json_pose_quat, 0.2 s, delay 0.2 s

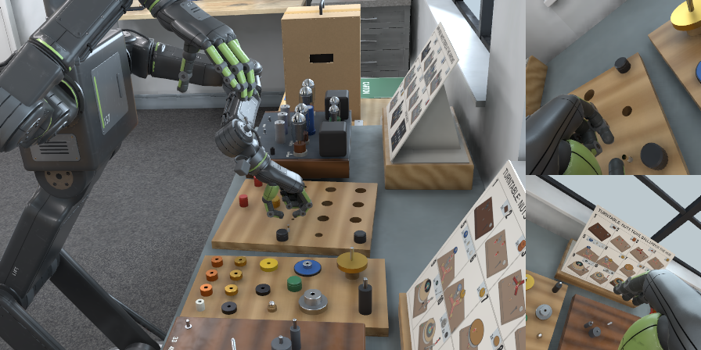R 422 -339 452, 0 0 -100, 97 -26 0, 96, tips 15 -12 123, 21 106 124, 4 106 125, -13 107 122, -28 104 102. L 484 -44 52, 1 -1 -100, -99 -13 -1, 8, tips 17 -30 107, 18 -64 108, 6 -44 74, -10 -40 66, -21 -39 59. Base. Camera 650 -1253 735, -16 89 -42, 99 14 -7
{"right": {"position": [0.422, -0.339, 0.452], "rotation": [0.001, -0.793, -0.609, 0.001], "gripper": 0.096, "thumb": [0.015, -0.012, 0.123], "index": [0.021, 0.106, 0.124], "middle": [0.004, 0.106, 0.125], "ring": [-0.013, 0.107, 0.122], "little": [-0.028, 0.104, 0.102]}, "left": {"position": [0.484, -0.044, 0.052], "rotation": [0.002, 0.753, -0.658, 0.007], "gripper": 0.008, "thumb": [0.017, -0.030, 0.107], "index": [0.018, -0.064, 0.108], "middle": [0.006, -0.044, 0.074], "ring": [-0.010, -0.040, 0.066], "little": [-0.021, -0.039, 0.059]}, "base": [0.000, 0.000, 0.000]}

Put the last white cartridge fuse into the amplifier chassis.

{"right": {"position": [0.422, -0.338, 0.453]}, "left": {"position": [0.483, -0.043, 0.047], "thumb": [0.018, -0.030, 0.107], "index": [0.018, -0.063, 0.107]}}
